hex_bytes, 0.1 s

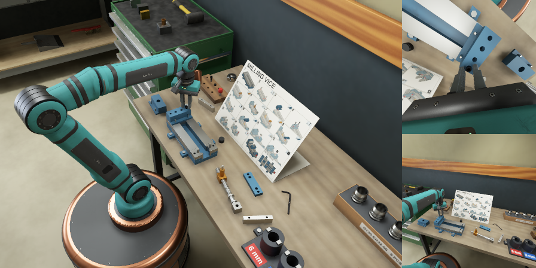R -54 921 1123, -1 100 0, -97 0 26, 18. Camera 1842, 1 70 72, 100 -1 0

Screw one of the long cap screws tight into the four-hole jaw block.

8048007FF80C805555D50
